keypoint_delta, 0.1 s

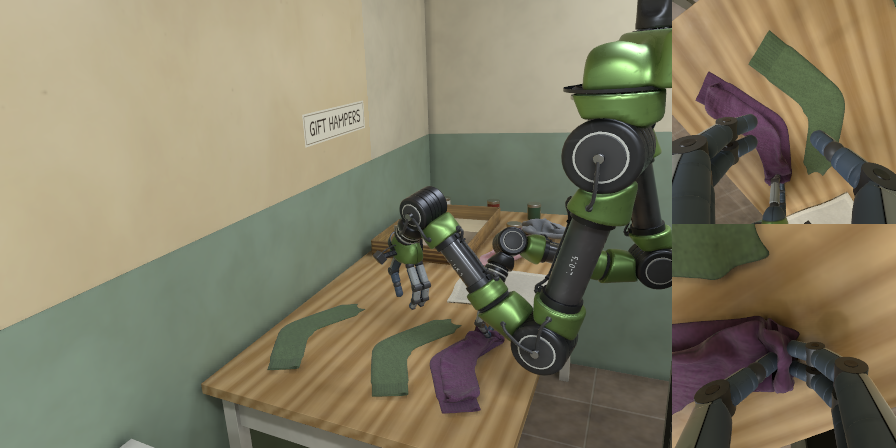R 344 701 1237, -1 100 0, 80 1 60, 6, tips 0 -12 145, 12 11 147, -12 11 147. L 121 528 1118, -1 100 0, -45 0 89, 52, tips 0 35 145, 12 -35 147, -12 -34 147. Base. Camera 1500, -2 29 96, 100 8 0

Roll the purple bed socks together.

R498504498506499505496499498t500504501i500495500m500494500 L500500500502500496497500504t500500500i500500500m500500500 B500500500
